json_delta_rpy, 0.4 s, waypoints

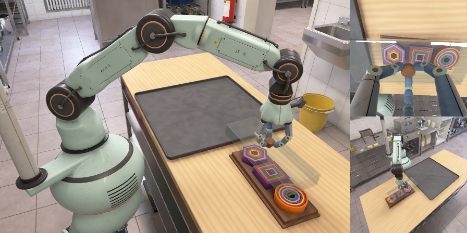R -558 -354 140, 1 -1 -100, -61 79 -1, 25, tips 0 -21 145, 17 10 145, -18 10 145. Base. Camera -838 340 705, 58 -59 -56, -72 -70 -1

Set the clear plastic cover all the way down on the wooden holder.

{"arm": {"position": {"x": -35.4, "y": 23.9, "z": -7.4}, "rotation": {"roll": 0.4, "pitch": 0.3, "yaw": -4.5}, "grip": 0.07, "thumb": {"thumb_x": 0.0, "thumb_y": 21.1, "thumb_z": -11.2}, "index": {"index_x": -26.0, "index_y": -14.6, "index_z": -17.4}, "middle": {"middle_x": 27.5, "middle_y": -16.4, "middle_z": -18.5}}}
